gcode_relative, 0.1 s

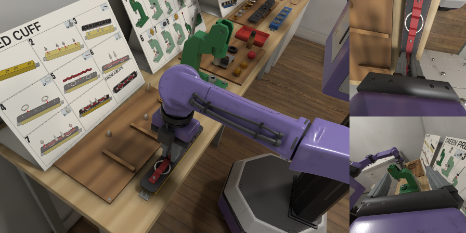R 563 -84 276, 2 100 -7, 98 -3 -22, 94. L 427 483 51, 0 0 -100, -99 14 0, 14. Camera 303 857 574, 23 -67 -71, -91 -41 10

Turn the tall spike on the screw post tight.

T2 G91 G1 X0.2 Y-0.4 Z0.0 A0.0 B0.0 C-11.9 S0.0
